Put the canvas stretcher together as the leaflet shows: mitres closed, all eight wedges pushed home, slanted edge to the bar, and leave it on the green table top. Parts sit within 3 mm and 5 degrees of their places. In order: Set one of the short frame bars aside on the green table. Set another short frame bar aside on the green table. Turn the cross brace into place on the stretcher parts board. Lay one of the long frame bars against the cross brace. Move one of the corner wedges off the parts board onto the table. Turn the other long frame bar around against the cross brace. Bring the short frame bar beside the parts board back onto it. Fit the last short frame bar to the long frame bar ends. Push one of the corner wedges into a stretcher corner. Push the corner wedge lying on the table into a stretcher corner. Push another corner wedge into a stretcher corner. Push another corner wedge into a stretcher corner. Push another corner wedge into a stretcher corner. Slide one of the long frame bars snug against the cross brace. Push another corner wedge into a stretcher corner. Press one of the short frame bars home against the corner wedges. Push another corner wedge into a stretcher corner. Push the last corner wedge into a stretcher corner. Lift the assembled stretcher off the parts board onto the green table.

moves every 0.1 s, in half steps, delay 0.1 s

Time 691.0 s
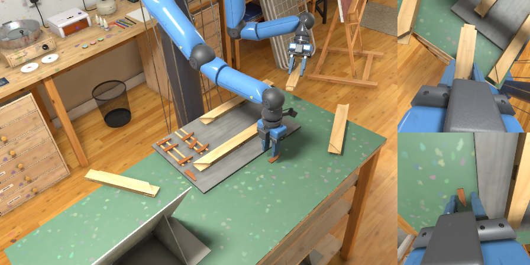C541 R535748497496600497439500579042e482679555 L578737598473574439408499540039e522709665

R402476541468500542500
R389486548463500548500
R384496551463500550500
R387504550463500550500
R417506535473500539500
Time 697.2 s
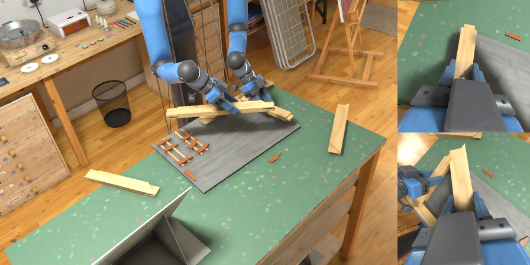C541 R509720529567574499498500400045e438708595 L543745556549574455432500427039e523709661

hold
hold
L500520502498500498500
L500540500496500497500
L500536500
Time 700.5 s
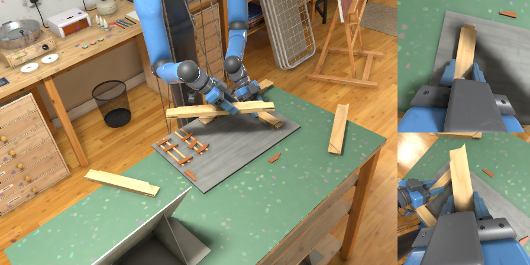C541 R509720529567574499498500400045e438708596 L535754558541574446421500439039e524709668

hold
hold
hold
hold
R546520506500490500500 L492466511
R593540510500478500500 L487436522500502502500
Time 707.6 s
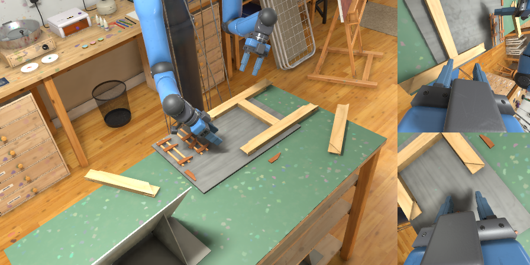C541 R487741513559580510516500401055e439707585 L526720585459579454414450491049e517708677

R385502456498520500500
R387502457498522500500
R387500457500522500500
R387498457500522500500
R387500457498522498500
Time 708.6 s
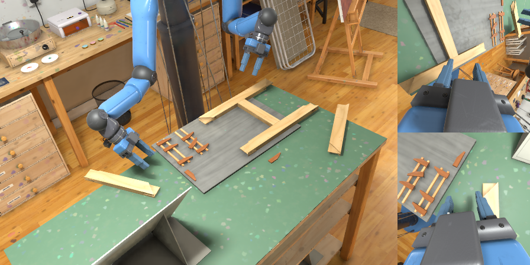C541 R424741489562577484476499403055e422703573 L526720585459579454414450491049e517708677

R389508457499520496500
R400514463499520496500
R438508478
R481502493500504500500
hold
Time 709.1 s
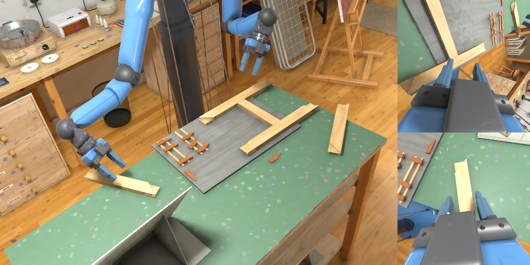C541 R400743481562574475462500407055e408695562 L525720585459579454414450491049e517708677

hold
hold
hold
hold
R503520496
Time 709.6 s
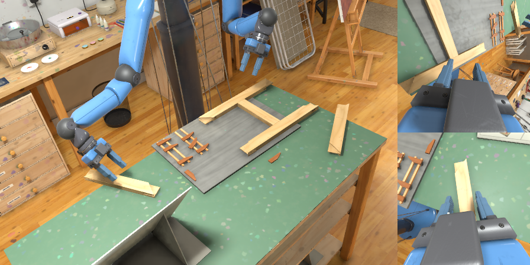C541 R401743481562574474462500408055e408695562 L526720585459579454414450491049e517708677

R508538497
R510542497
R511538495
R511534495
R508530497
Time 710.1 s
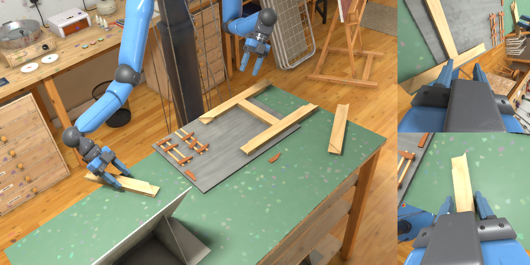C541 R403753480562574474462500408055e408694561 L526720585459579454414450491049e517708677

R504518499
hold
hold
R502500500
hold
R500500500500500500460
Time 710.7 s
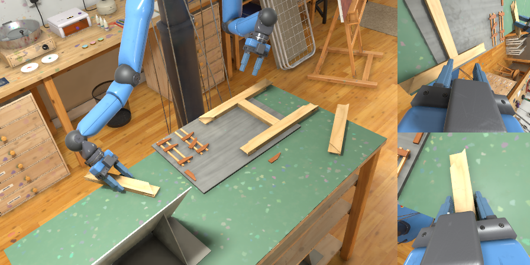C541 R404756479562574474462500408055e409694560 L526720585459579454414450491049e517708677

R500498500500500500460
R500498500500500500460
R500500502500500500460
R500500502500500500490
R500500500500500500490
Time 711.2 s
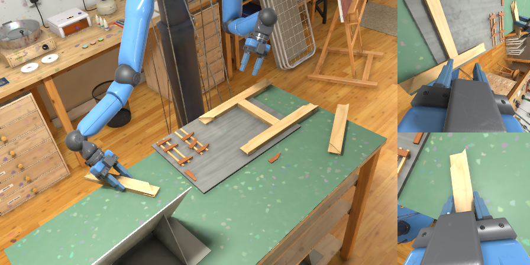C541 R404756479562574474462500408045e409694560 L526720585459579454414450491049e517708677

R500500500500500500490
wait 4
R500462500
R506428503
R538440519500506500500
R576470534500512498500
R599488545500516498500 L502500502
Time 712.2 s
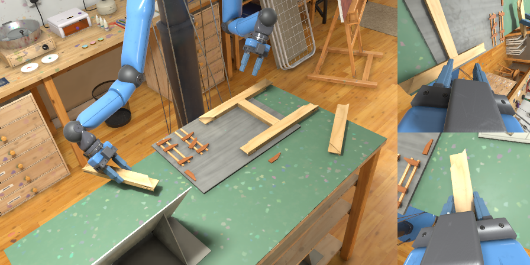C541 R407746481560575473459500409045e413698565 L525720585459579454414450491049e517708677

R606494550498518498500
R606498550498518498500
R606498550500516498500
R606498550500516498500
R604498550500518500500
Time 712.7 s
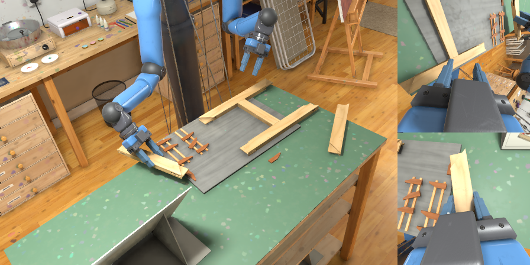C541 R436744494555575463445500417045e431708590 L526720585459579454414450491049e517708677

R604498550500518500500
R604498550500518498500
R604496552500518498500
R604498552498516500500
R604498550498516500500
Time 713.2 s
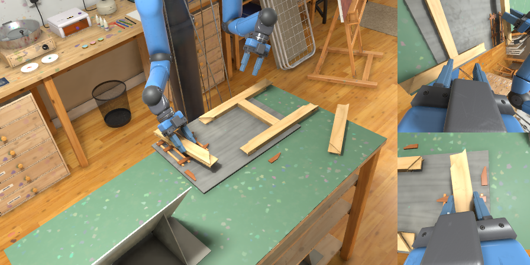C541 R465744508548575454430500428045e435708615 L526720585459579454414450491049e517708677

R601500548500516498500
R585512542500514498500
R565524531500510498500
R536520517
hold
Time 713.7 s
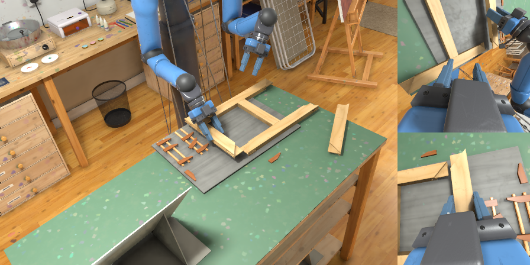C541 R490746520541574447421500439045e425706620 L526720585459579454414450491049e517708677

hold
hold
hold
R502522500500502502500
R504542503
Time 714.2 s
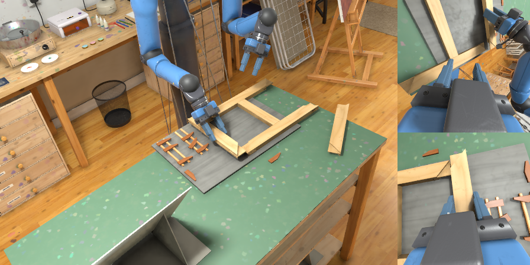C541 R491747521541574447421500439045e424707619 L526720585459579454414450491049e517708677

R504532503500500500500
R503512504
R502504502
R502502502
R503502504
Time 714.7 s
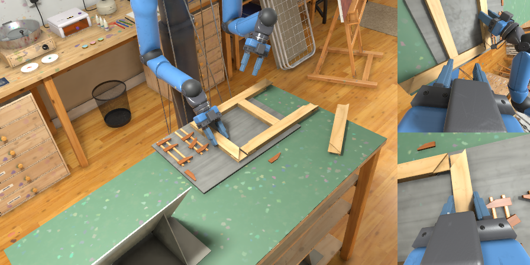C541 R492754521540574447420500439045e424707619 L526720585459579454414450491049e517708677

R509502507
R513500512500498500500
R512500516502494500500
R512500516
R512500514500496500500
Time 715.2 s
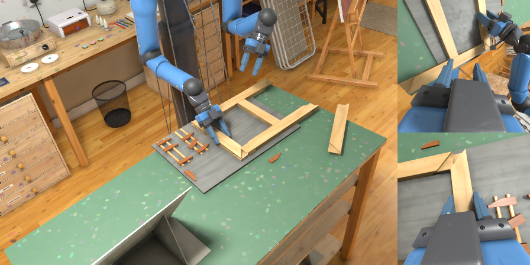C541 R494754524541574447422500438045e423706619 L526720585459579454414450491049e517708677

R511500511
R509500507
R507500505
R507500505
R508500499
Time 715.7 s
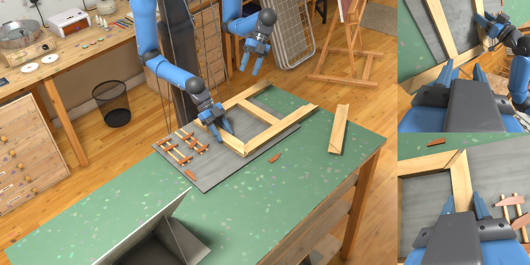C541 R497754526542574448423500437045e422706619 L526720585459579454414450491049e517708677

R511500493
R511500495500502500500
R510500503500506500500
R509500509
R509500511
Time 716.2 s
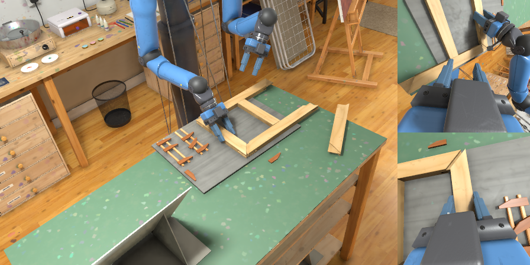C541 R500754526541574447421500439045e422707617 L526720585459579454414450491049e517708677

R509500511
R509500509
R507500505
hold
hold
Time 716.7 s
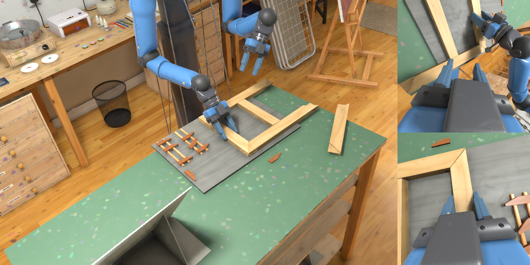C541 R502754528541574447421500439045e422707616 L526720585459579454414450491049e517708677

hold
hold
R500500500502500500510
hold
hold
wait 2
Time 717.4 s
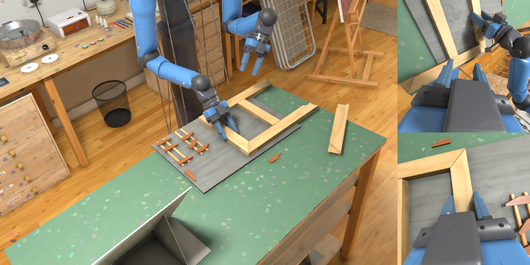C541 R502754528541574447421500439046e422707616 L526720585459579454414450491049e517708677

R500500500
hold
hold
R492462511 L541510477495506493507
R489426525502498500500 L584520457489510489500
R512422544521490497500 L600524449488512486500
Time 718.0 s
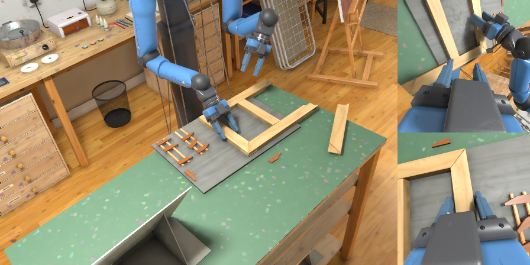C541 R501750529541575447421500439055e421706617 L529721583459579454413451494049e518708674

R542428564539478493500 L600524449486514484500
R556428576550470490500 L598524448486514484500
R560428583554466489500 L598524448486512484500
R561428585554464485500 L598524448488512482500
R556432580551468483500 L598524448488512482500
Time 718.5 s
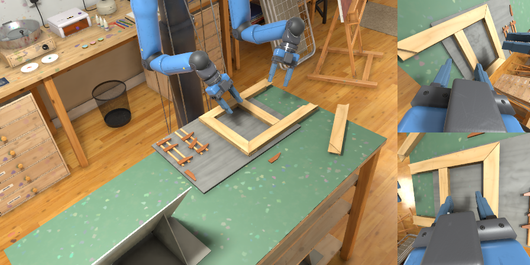C541 R511730547553583485435529429055e428708610 L556728569463577449408463511056e529708657

R534456549532480490500 L598524448486512482500
R512484516 L600522449486510482500
L597522450488510482500
R500498502502498498500 L597522450488512482500
L597522450488512482500
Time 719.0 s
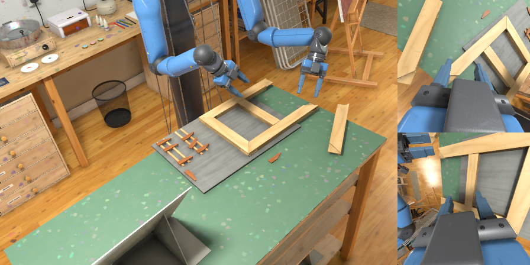C541 R519720558559579513449550430055e435709603 L583735555469576443405480525056e545703643

R500500500500500500500 L598524448488510482500
L595530450488510482500
L587530455490510483500
L554518475496506487500
hold
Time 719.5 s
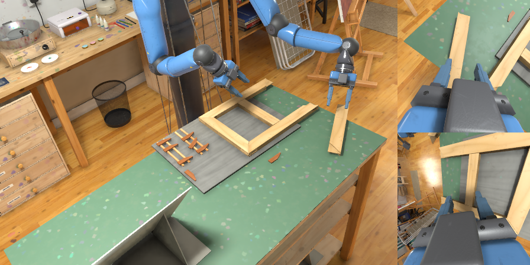C541 R519720558560579514450550430055e435709603 L609742541473574438407498537056e564691629

L500500500
L498498500
hold
hold
hold
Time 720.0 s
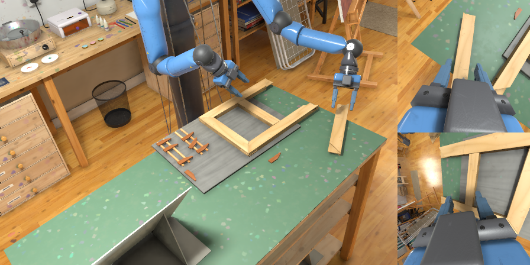C541 R519720558560579514450550430055e435709603 L611743541475575438407500538056e566690628

hold
L499520496498500500500
L495538491
L495542489
L497538490
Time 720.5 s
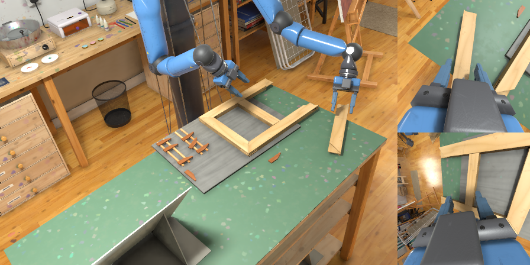C541 R519720558560579514450550430055e435709603 L611747539475574438407500538056e567689627

L497534490
L495530491
L497518496
hold
hold
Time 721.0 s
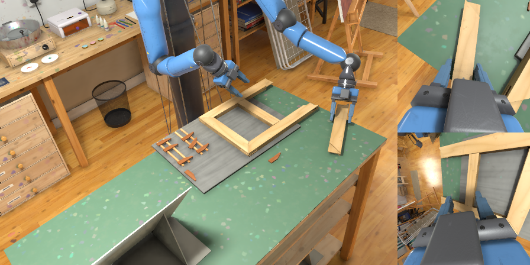C541 R519720558560579514450550430055e435709603 L610756537475574438408500538056e569685623

hold
L500500500500500500460
L500500500500500500460
L500498500500500500460
hold
L500500500500500500460
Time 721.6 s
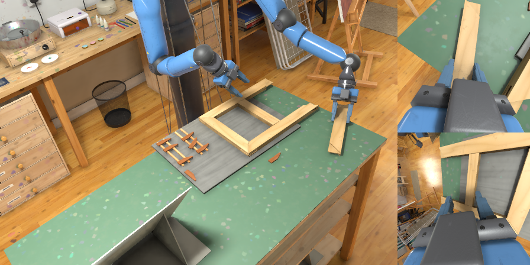C541 R519720558560579514450550430055e435709603 L610756537475574438407500538045e569685623

L500500500500500500490
L500500500500500500490
L500500500500500500490
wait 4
L500464500
L497434504500498500500
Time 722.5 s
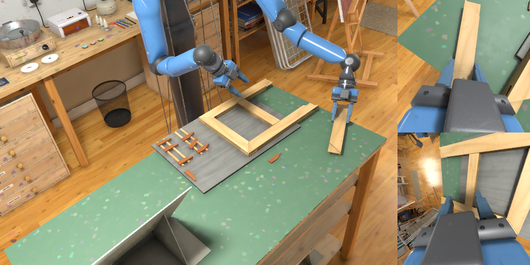C541 R519720558560579514450550430055e435709603 L610755537475574438407500538045e569685623

L485444524500490500500
L472468545500480502500
L461482563498470502500
L456492577498464500500
L450498586500460502500
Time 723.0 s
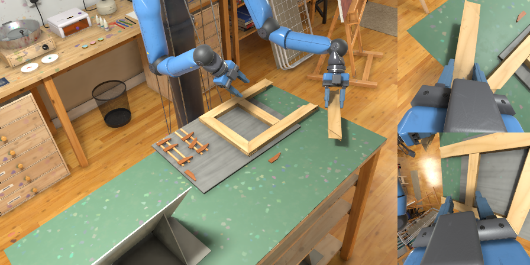C541 R519720558560579514450550430055e435709603 L604745548487574435402500520045e555699637

L448498590500458502500
L447498592498458500500
L447498594498458500500
L447498594500456500500
L447500594500456500500
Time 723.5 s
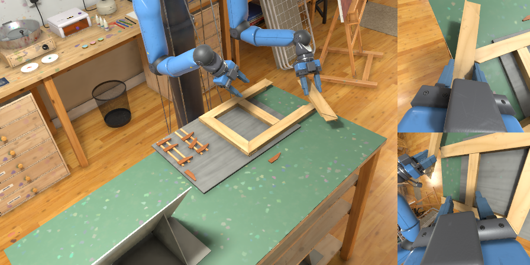C541 R519720558560579514450550430055e435709603 L590744573514574434402500479045e525709663

L447500594498458500500
L447500594500458500500
L452506584500462500500
L465520564498472500500
L479522540500482500500
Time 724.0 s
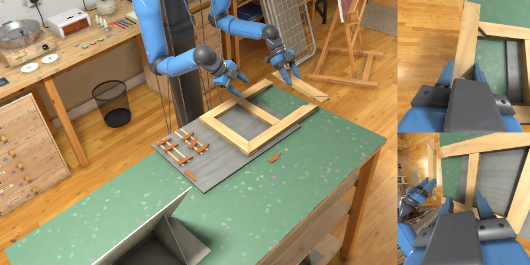C541 R519720558560579514450550430055e435709603 L576745598538574444417500444045e502703688

L490512517
hold
hold
hold
hold
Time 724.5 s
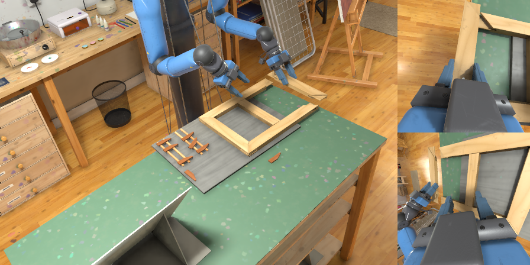C541 R519720558560579514450550430055e435709603 L574747602541574447420500439045e499700694

L498522500
L496540497
L497530496
L496512497
L496502497
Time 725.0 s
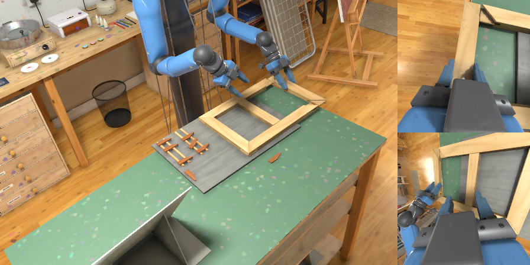C541 R519720558560579514450550430055e435709603 L573753601541574447420500439045e499700694

L494500497
hold
L496500499
hold
L498502498
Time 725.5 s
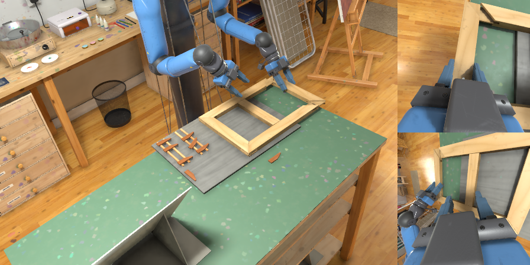C541 R519720558560579514450550430055e435709603 L572754600541574447420500439045e500700695

L496502497
L494500497
L490500497500502500500
L487500494500504500500
L483500494498504500500
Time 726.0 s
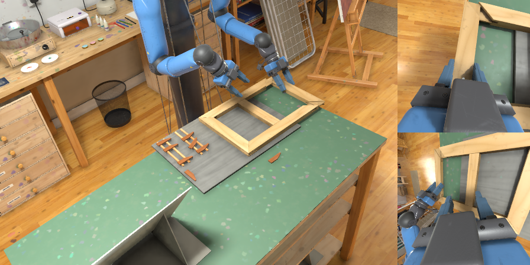C541 R519720558560579514450550430055e435709603 L571754600540574447420500440045e501700695

L485500494498504500500
L489500492
L491500493500502500500
L493500493
L495500493
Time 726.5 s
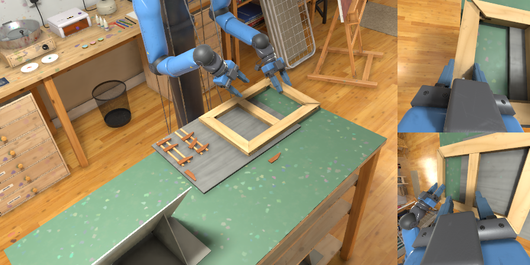C541 R519720558560579514450550430055e435709603 L567754598539574445418500442045e503700697

L499500490
L506500489
L500500488500496500500
L491500489500492500500
L485500492500494500500
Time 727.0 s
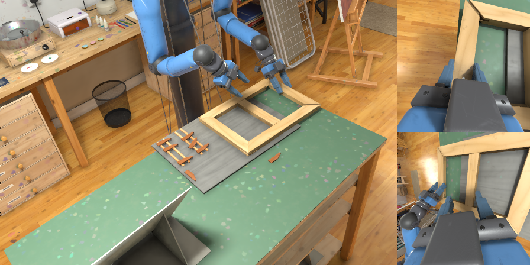C541 R519720558560579514450550430055e435709603 L567754595540574446420500440045e506701697

L485500494
L487500494
L489500492
hold
L498500498
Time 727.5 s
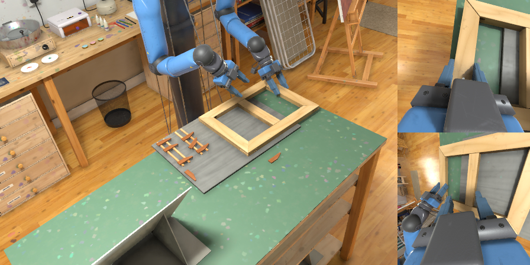C541 R519720558560579514450550430055e435709603 L564754594541574447421500439045e510701698

hold
hold
hold
L498500500498500500510
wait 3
L500500500
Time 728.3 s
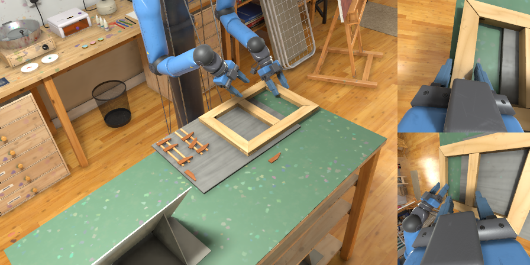C541 R519720558560579514450550430055e435709603 L563754593541574447421500439055e510701699

hold
hold
R456518480516528516469 L492464511508500501500
R414538460530554532500 L491434523516502502500
R405542457532560534500 L514442530520512505500
R409538460528560532500 L546462532519524507500
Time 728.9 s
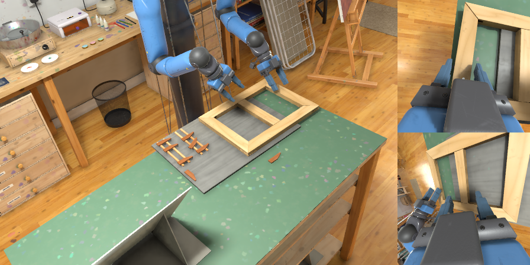C541 R510724554553584512431550448055e434709604 L562747596540577451420503439055e510701699

R414536460522558531500 L563476528515530506500
R420534463518556531500 L569488527509532505500
R424534466516554528500 L573494530505534505500
R416536463514560528500 L578492533499538504500
R407538457512568532500 L584490533496542503500
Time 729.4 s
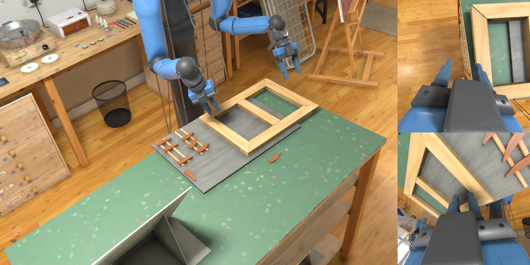C541 R486734543533594508406533503024e434709605 L578740604522585451407504464055e503705680

R401540457510574534500 L590490536490544503500
R399540454506576533500 L588490536484542502500
R401546455502574531500 L557492524488528500500
R409550460498568528500 L519496509
R439534476498542518500 L500498500
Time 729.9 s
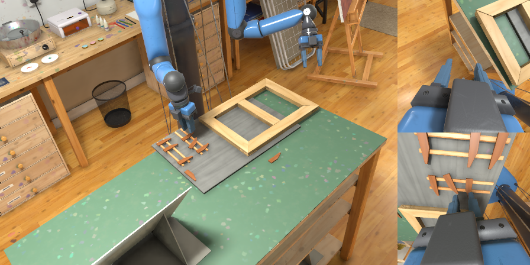C541 R460746531508600502425505567024e435709604 L600738613499579438400499500055e524709664

hold
R496500497498502502500
hold
R502500500500500502500
hold
